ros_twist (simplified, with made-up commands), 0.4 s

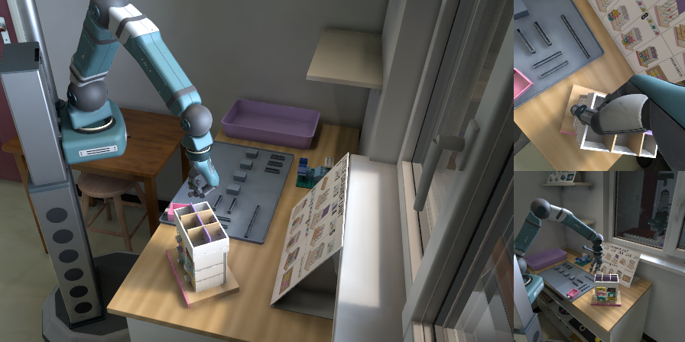R 266 -406 228, -54 21 -82, 75 -33 -58, 0, tips 50 47 117, 21 50 122, 6 41 64. Base. Camera 49 -1319 948, 34 75 -56, 92 -38 5

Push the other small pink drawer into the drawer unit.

twist: {linear: {x: 0.029, y: 0.116, z: -0.097}, angular: {x: -0.02, y: 0.05, z: 1.80}}
gripper: {position: 0.000}
thumb: {thumb_x: 0.000, thumb_y: 0.000, thumb_z: 0.000}
index: {index_x: 0.000, index_y: 0.000, index_z: 0.000}
middle: {middle_x: 0.000, middle_y: 0.000, middle_z: 0.000}
cmd_vel: {linear: {x: 0.000, y: 0.000}, angular: {z: 0.000}}
